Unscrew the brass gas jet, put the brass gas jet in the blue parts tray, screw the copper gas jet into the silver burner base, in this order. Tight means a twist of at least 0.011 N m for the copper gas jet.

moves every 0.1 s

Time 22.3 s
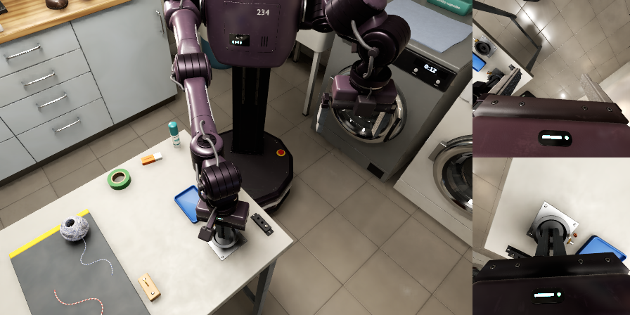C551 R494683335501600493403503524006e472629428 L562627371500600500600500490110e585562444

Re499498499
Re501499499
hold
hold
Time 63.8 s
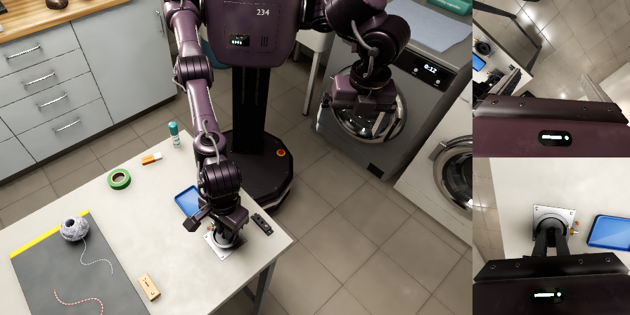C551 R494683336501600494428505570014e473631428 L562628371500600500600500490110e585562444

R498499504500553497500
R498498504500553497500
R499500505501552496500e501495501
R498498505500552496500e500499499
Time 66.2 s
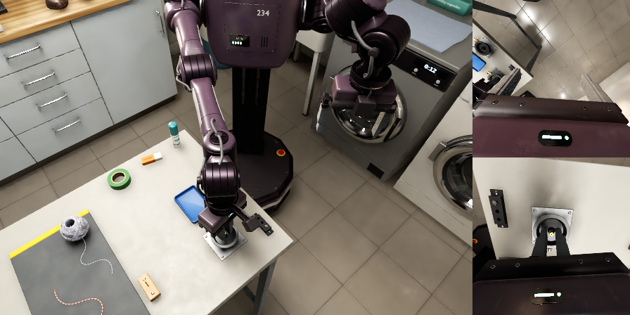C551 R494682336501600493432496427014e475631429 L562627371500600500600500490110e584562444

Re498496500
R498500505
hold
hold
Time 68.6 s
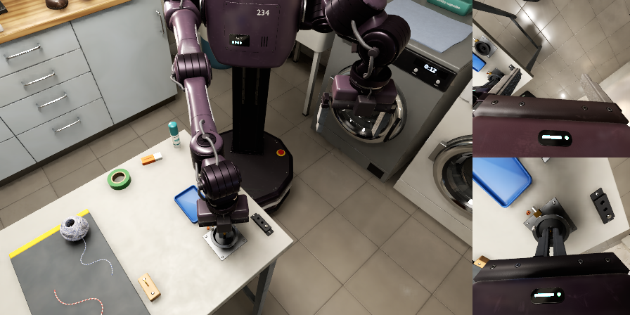C551 R494683336502600494598500521006e472629428 L562628371500600500600500490110e585562444

R499499505499447504500e499496500
R499499505499447504500e499497501
R499499505499447503500e499498500
R499499505499448503500e500498499
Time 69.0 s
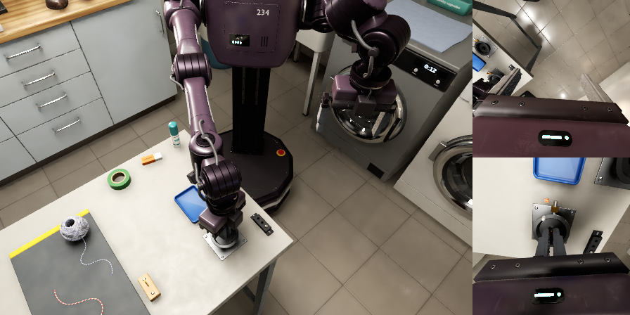C551 R494683336502600493553505585006e472629428 L562628371500600500600500490110e585562444

R499499505499448504500e500498500
R499499505499447504500e500497500
R499499505499447504500e500496499
R499499505499447503500e499496499
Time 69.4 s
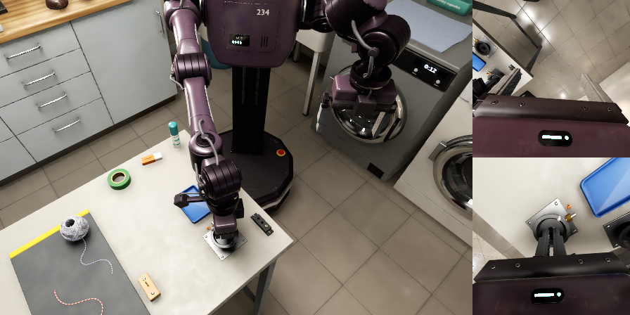C551 R494683336501600493476507597006e472629428 L562628371500600500600500490110e585562444

R499499505499447503500e500498499
R499499505499447504500e500499500
R499499505499447504500e501499500
R499499505499447503500e500496499
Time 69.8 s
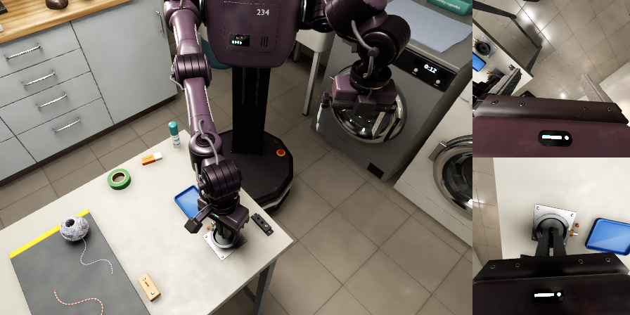C551 R494683336501600493413504549006e472629428 L562628371500600500600500490110e585562444

R499499505500459502500e501492499
R499499505500481501500e500493499
Re499498500
hold
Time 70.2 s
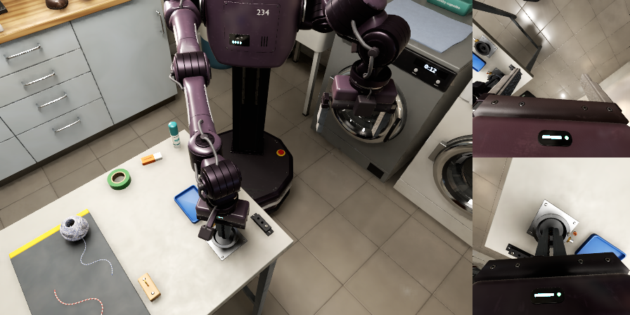C551 R494683336501600494403503524006e472628428 L562628371500600500600500490110e585562444

R499499505500500500500
hold
hold
hold
R499499505500500500510
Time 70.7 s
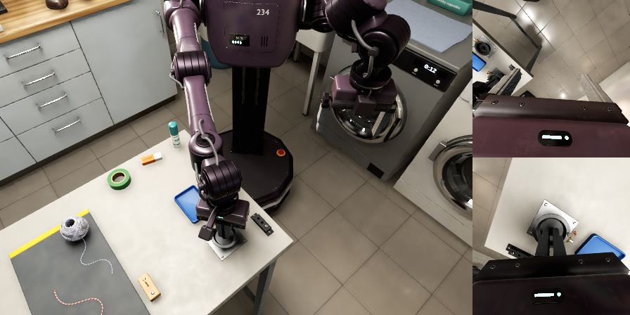C551 R494683336501600494403503524006e472627428 L562628371500600500600500490110e585562444

R499499505499500500508
hold
hold
hold
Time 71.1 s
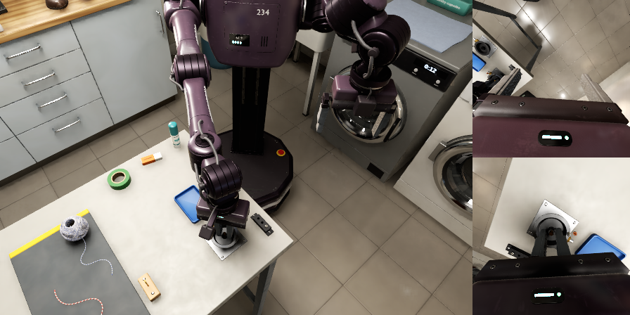C551 R494683336501600493403503524014e472630428 L562628371500600500600500490110e585562444

hold
R498499504500510499500
R498499504501529498500
R499499504501542497500
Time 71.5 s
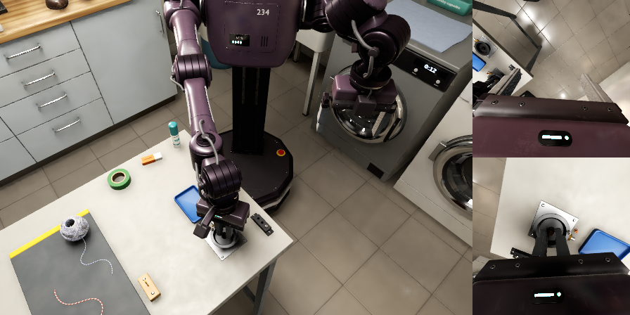C551 R494683336501600494410504543014e472630428 L562628371500600500600500490110e585562444

R499498504500545497500
R498499505500545497500
R498500505500545497500
R499499504500546497500e504492499
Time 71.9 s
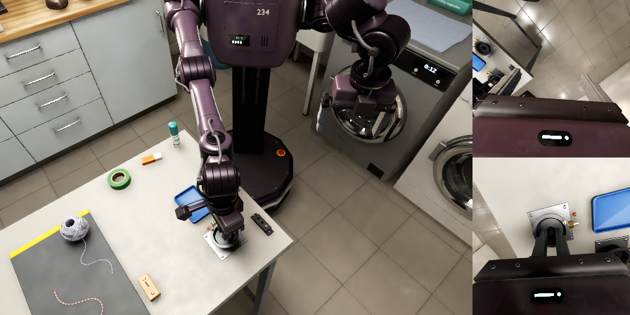C551 R494683336502600493458507591014e475632429 L562628371500600500600500490110e585562444

R499499504501546497500e500491500
R498498504501545497500e498492499
R497498504500545497500e500495498
R498499504500546497500e500496499
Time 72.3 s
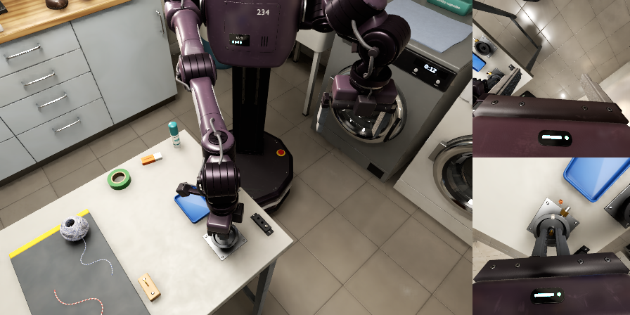C551 R494682336501600493526506596014e475630429 L562627371500600500600500490110e585562444

R499500505501546497500e498497500
R498499505501535498500e497497500
R498499504500517499500e499496500
R498499504
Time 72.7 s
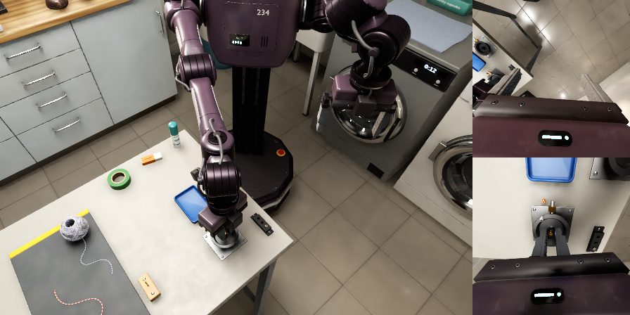C551 R494683336501600493569504572014e475630429 L562628371500600500600500490110e585562444

hold
hold
hold
R498499505500500500494
hold
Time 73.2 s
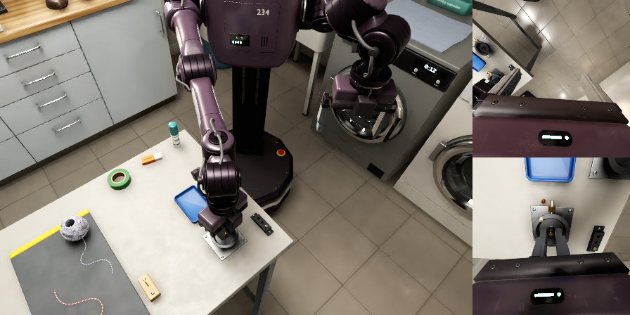C551 R494682336501600493569504572014e475631429 L562628371500600500600500490110e585562444

hold
hold
hold
R499499504500499499497
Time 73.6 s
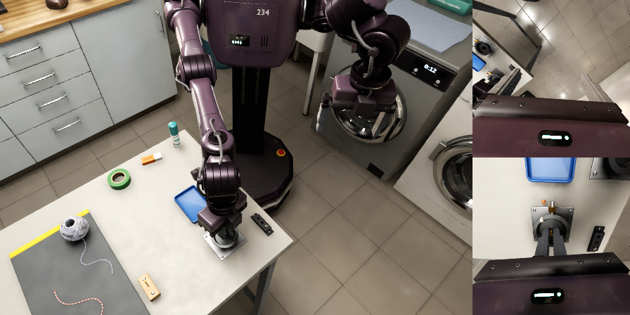C551 R494683336501600493570504572007e475631429 L562628371500600500600500490110e585562444

hold
hold
R499499504500497501500
R499499504499478502500
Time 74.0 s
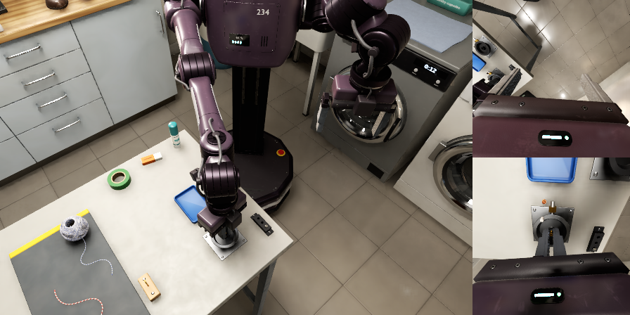C551 R494683336501600494568504574006e475629429 L562627371500600500600500490110e585562444

R499499504499456503500
R499499504499447503500
R499499504499445503500e496492498
R499499505499445503500e498496498
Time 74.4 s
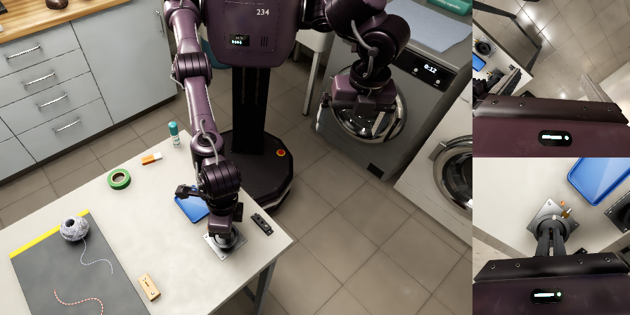C551 R494683336501600494501506600006e472629428 L562628371500600500600500490110e585562444

R499499505499446503500e499499499
R499499505499446504500e500499500
R500499505499446504500e501498501
R500499505499445503500e499496500
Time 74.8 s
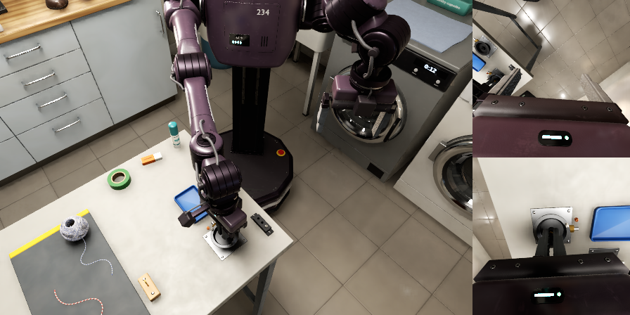C551 R494682336501600493427505568006e472629428 L562628371500600500600500490110e585562444

R499499505499449503500e498495499
R499499505499469502500e500496498
R499499505500489501500e501495500
Re501498501
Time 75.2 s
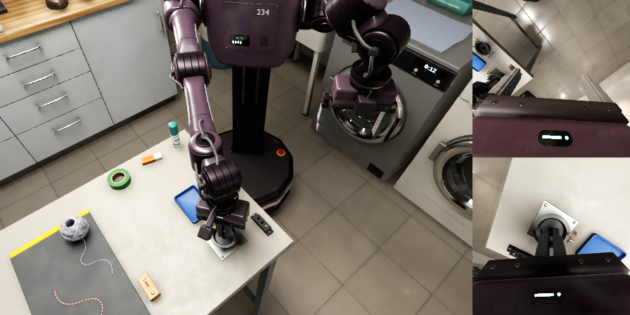C551 R494682335501600493403503525006e472628428 L562628371500600500600500490110e585562444

hold
hold
R499498505
R499496505
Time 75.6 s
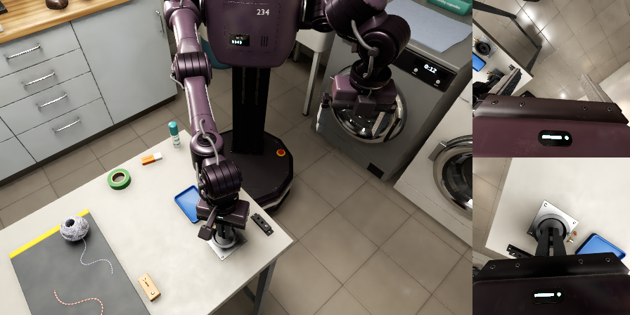C551 R494682336501600493403502525006e472628428 L562628371500600500600500490110e585562444

hold
hold
hold
hold
hold
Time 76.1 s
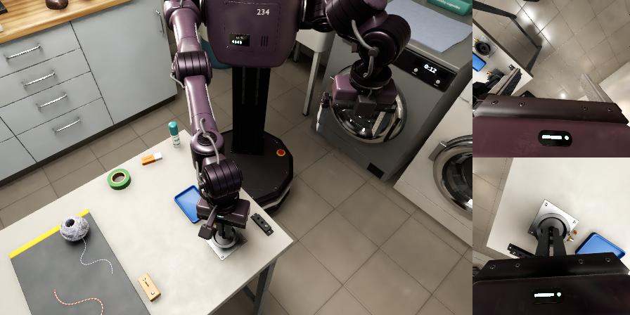C551 R494682336501600494403503525006e472628428 L562628371500600500600500490110e585562444

hold
R498497505 L499498502
R498491505e499489499 L499492502e496495497
R499484505e499480499 L499483502e496486497
R499476505e499476500 L499476502e495481497
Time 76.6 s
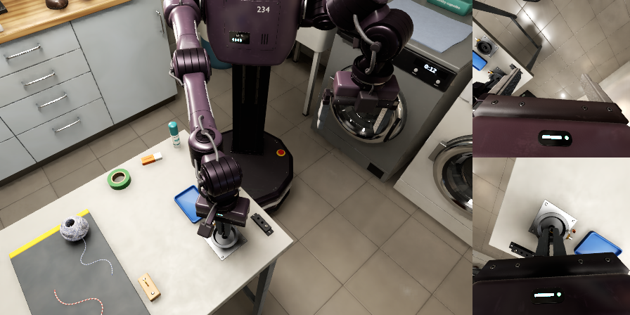C551 R494678335501600493403503525006e472624428 L562624371500600500600500490110e585559444

R499472505e500476500 L499473502e492480497
R498475505e500476500 L499476502e493481496
R498479505e499476500 L499479501e496482496
R498480504e499476500 L499480501e496482496
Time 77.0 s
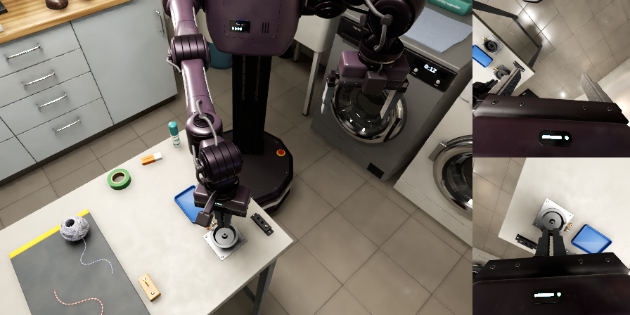C551 R494668336501600493403503525006e472615428 L562613371500600500600500490110e584549444

R499478504e500477500 L499480501e496482496
R499479505e500478500 L499480502e497482496
R499484505e499478500 L499484503e501483496
R498492505e499485500 L499492502e501490496
